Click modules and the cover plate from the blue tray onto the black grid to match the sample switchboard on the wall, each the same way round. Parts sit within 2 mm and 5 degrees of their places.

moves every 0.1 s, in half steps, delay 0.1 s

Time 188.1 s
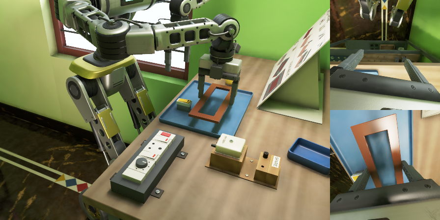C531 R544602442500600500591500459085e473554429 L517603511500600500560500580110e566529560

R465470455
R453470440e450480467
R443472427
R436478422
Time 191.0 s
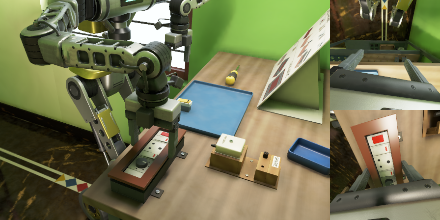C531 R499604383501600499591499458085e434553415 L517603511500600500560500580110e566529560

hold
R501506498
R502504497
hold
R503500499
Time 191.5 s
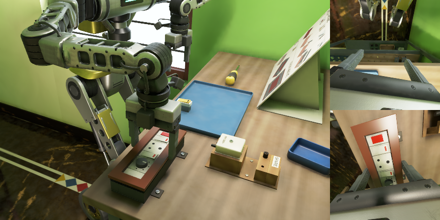C531 R500604383500600500591500458085e435553415 L517603511500600500560500580110e566529560

R502500501
R500504500
R500504500
R500502500
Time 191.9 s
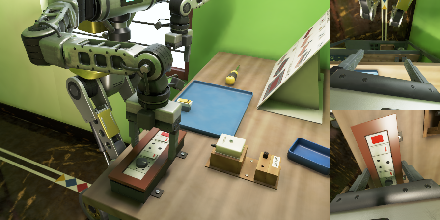C531 R500605383500600499591500458085e435553415 L517603511500600500560500580110e566529560

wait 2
R500506500
R500514500
R500522500
R500526500
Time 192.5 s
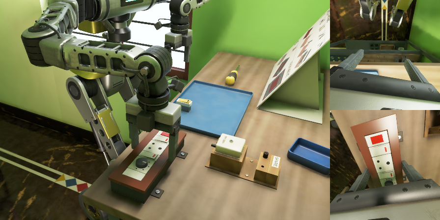C531 R500606383500600499591499458085e435554415 L517603511500600500560500580110e566529560

R500536500
R500544500
R500546500
R500544500
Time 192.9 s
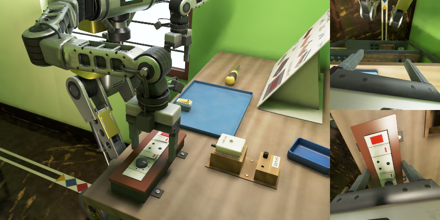C531 R499607383500600499591499458085e435554415 L517603511500600499560500580110e566529560

R500530500
R500516500
R500506500
R500498500
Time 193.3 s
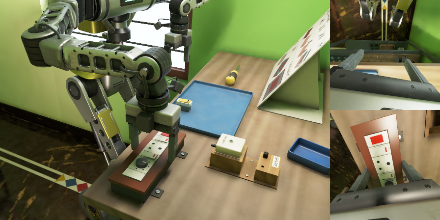C531 R499607383500600499591499458085e434554415 L517604511500600500560500580110e566529560

hold
R500496500
hold
hold
R500496500502500501510
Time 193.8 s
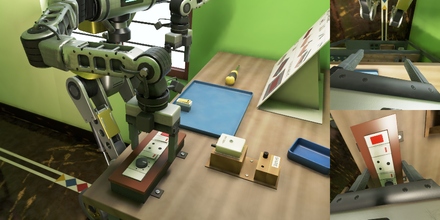C531 R499607383500600499591499458085e434554415 L517603511500600500560500580110e566529560

R500496500502500501508
hold
hold
R500492500
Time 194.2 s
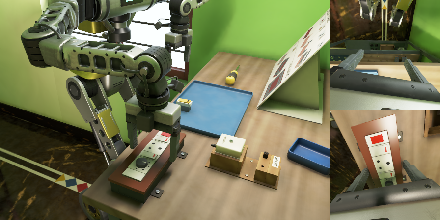C531 R499606383500600499591500458093e435554415 L517603511500600500560500580110e566529560

R500474500e497484501
R501452503500500500504e498474499
R498436506
R495428518500500500511
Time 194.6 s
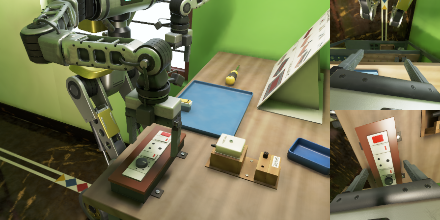C531 R500599384500600499591500458097e435549415 L517603511500600500560500580110e566529560

R489426536
R484430550
R483438551
R487448542
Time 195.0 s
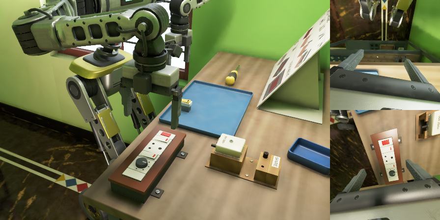C531 R497584392500600499591499458108e430545414 L517603511500600500560500580110e566529560

R491462532
R493476522
R496490509
hold
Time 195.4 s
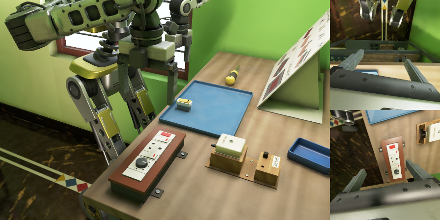C531 R495576398500600499591499458108e428544414 L517603511500600500560500580110e566529560

hold
hold
hold
hold
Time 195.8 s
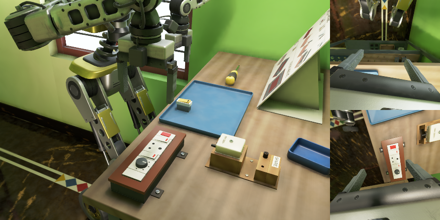C531 R495576398500600499591500458108e429544414 L517603511500600500560500580110e566529560

hold
hold
hold
hold
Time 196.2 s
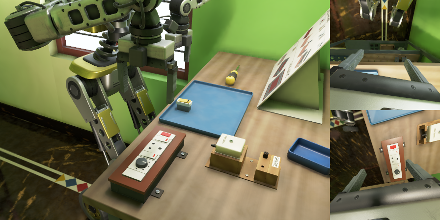C531 R495576398500600499591500458108e429544414 L517603511500600500560500580110e566529560

done
